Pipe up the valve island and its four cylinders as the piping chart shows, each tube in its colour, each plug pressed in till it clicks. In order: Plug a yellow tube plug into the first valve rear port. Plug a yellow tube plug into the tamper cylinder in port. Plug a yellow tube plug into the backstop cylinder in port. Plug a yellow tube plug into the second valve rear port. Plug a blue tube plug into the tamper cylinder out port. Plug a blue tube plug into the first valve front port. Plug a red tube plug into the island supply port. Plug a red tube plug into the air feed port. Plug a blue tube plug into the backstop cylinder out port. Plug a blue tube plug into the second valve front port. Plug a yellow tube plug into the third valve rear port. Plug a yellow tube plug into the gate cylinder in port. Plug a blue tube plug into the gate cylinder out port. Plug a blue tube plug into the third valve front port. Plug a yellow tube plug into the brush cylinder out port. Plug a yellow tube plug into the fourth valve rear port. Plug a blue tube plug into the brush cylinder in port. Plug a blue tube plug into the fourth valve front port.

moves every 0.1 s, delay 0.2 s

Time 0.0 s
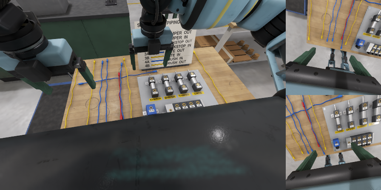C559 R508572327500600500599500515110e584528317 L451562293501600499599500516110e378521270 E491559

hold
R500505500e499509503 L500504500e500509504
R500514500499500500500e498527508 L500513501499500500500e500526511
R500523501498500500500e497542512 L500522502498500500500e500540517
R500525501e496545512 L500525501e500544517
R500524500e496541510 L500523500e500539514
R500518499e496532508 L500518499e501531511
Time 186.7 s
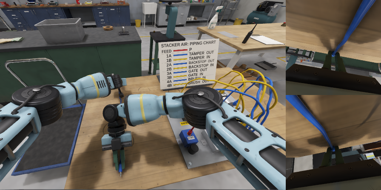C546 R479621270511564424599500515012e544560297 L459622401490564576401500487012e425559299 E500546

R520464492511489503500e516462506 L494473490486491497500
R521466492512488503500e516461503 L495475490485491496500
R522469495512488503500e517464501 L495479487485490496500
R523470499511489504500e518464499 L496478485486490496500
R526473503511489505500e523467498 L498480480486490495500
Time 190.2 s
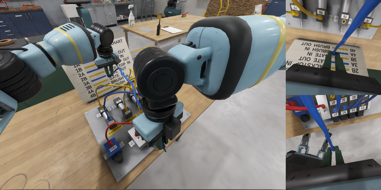C546 R514577277515597483577500564012e584515293 L455587373490599513417499444012e423536300 E500546

hold
hold
hold
hold
hold
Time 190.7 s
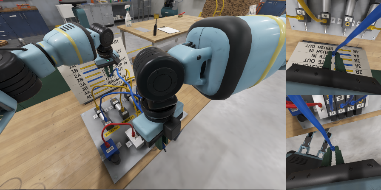C546 R515577277515597483577499564012e583515294 L455587373491599513417500444012e422536299 E500546

hold
hold
hold
hold
hold
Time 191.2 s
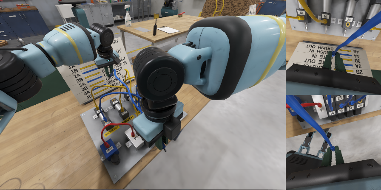C546 R515577277515597483577500564012e583515294 L455587373491599513417500444012e422536299 E500546

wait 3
R506502507503498502500 L500500495497498498500
R512504515506495505500 L501500490494495496500
R517505521508494508500 L501501486492493494500
R520506525509492509500 L501501482490491492500
R521508527510491509500 L500501481489490491500
R521510527510491510500 L501501481489490490500
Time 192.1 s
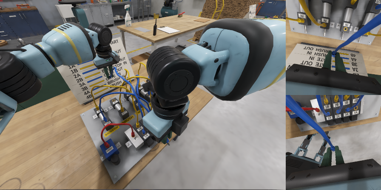C546 R519578283509599491573500568012e591517292 L456587369496600505421500439012e421537299 E500546

R520511527510492511500 L501503482489490489500
R519512527509492512500e538519479 L501503483490490489500
R516513526509491512500e535519478 L502504485491490489500
R513514525509491512500e531520479 L502504487491490489500
R508513525508491512500 L502504488492490489500
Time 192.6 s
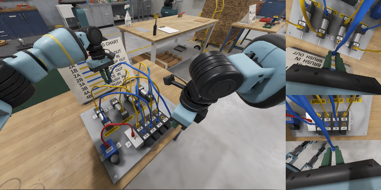C546 R530584298488599509561500579012e613526283 L456588359516598486434500425012e414541298 E500546

R502512523507492513500 L503506488492490489500e484510493
R496510521508492514500 L503506490493490488500
R492508520508492514500 L503506491494490488500
R489507519507492513500 L502508492494490488500
R486508517506493513500 L503509494495491489500
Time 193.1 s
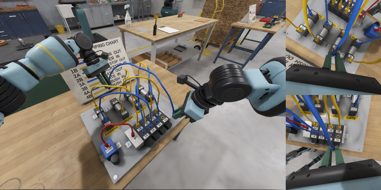C546 R534591311463591520547500589012e626537273 L458591353540589477450500413012e405547294 E500546

R487514514505494512500 L503515495496493491500
R490519511504496509500 L502519496497494492500
R494519506502498506500 L501520497498496495500
R497516502501499503500 L500517499
R499510501 L500509500500500499500
